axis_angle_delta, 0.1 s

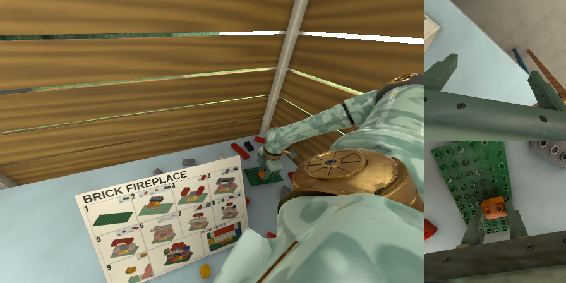R 247 -518 780, 1 0 -100, -80 60 -1, 31. L 351 290 1010, 0 0 -100, 0 100 0, 110. Base. Head -48 40. Camera 154 -63 1310, 51 -57 -64, -74 -67 0

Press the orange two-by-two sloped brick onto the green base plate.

right position: 0.3 0.0 -0.5; rotation: -0.45 0.57 -0.69 0.7; gripper: 2.1
left position: 0.0 0.0 0.0
base: 0.0 0.0 0.0
